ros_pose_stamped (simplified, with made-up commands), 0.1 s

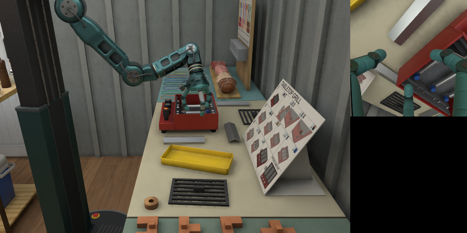R 546 110 139, 3 2 -100, -41 91 0, 84, tips 0 -51 152, 43 25 153, -43 25 152. Base. Camera 718 -1116 627, -20 90 -39, 98 21 -3
pose: {position: {x: 0.5462, y: 0.1100, z: 0.1391}, orientation: {x: -0.207, y: 0.978, z: 0.006, w: 0.019}}
gripper: {position: 0.0844}
thumb: {thumb_x: 0.0000, thumb_y: -0.0515, thumb_z: 0.1524}
index: {index_x: 0.0432, index_y: 0.0249, index_z: 0.1527}
middle: {middle_x: -0.0434, middle_y: 0.0251, middle_z: 0.1523}
base: {forward: 0.0000, left: 0.0000, turn_left: 0.000}

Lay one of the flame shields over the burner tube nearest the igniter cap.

pose: {position: {x: 0.5172, y: 0.0734, z: 0.1120}, orientation: {x: -0.143, y: 0.990, z: 0.006, w: 0.010}}
gripper: {position: 0.0888}
thumb: {thumb_x: 0.0000, thumb_y: -0.0534, thumb_z: 0.1523}
index: {index_x: 0.0454, index_y: 0.0265, index_z: 0.1526}
middle: {middle_x: -0.0456, middle_y: 0.0267, middle_z: 0.1522}
base: {forward: 0.0001, left: 0.0000, turn_left: 0.000}
